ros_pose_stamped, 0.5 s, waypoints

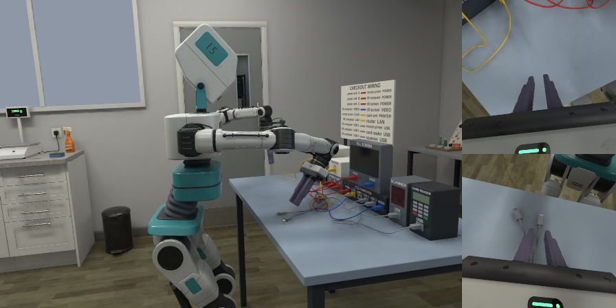R 432 -87 50, -58 -16 -80, -25 97 -1, 26. L 389 313 144, 10 -3 -99, -21 -98 1, 22. Base. Camera 192 -1325 444, -1 99 -15, 100 0 -5
right_pose: {position: {x: 0.4316, y: -0.0872, z: 0.0495}, orientation: {x: 0.119, y: -0.941, z: 0.046, w: 0.313}}
right_gripper: {position: 0.0259}
left_pose: {position: {x: 0.3890, y: 0.3130, z: 0.1440}, orientation: {x: 0.993, y: -0.104, z: 0.052, w: 0.008}}
left_gripper: {position: 0.0220}
base: {forward: 0.0000, left: 0.0000, turn_left: 0.000}

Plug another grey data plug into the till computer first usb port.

right_pose: {position: {x: 0.3894, y: -0.0956, z: 0.0329}, orientation: {x: 0.112, y: -0.943, z: 0.042, w: 0.310}}
left_pose: {position: {x: 0.3889, y: 0.3129, z: 0.1440}, orientation: {x: 0.993, y: -0.104, z: 0.052, w: 0.008}}
